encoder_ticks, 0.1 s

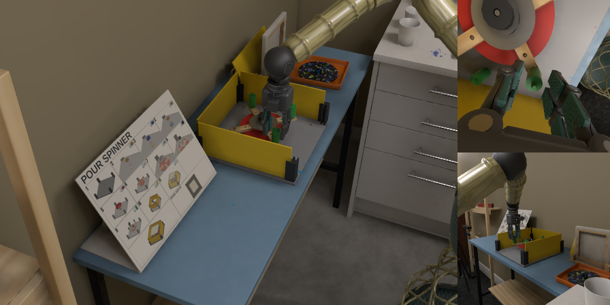R joints 129 21 55 97 -54 -71 -30, 736 -6 103, 0 0 -100, -100 2 0, 40. Torso joints 460. Base. Camera 331 1327 1173, 30 -71 -64, -92 -38 -1
3514,2289,2678,3151,1428,1237,1702,40,460,0,0,2048

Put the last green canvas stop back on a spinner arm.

3529,2289,2683,3140,1444,1218,1692,40,460,0,0,2048
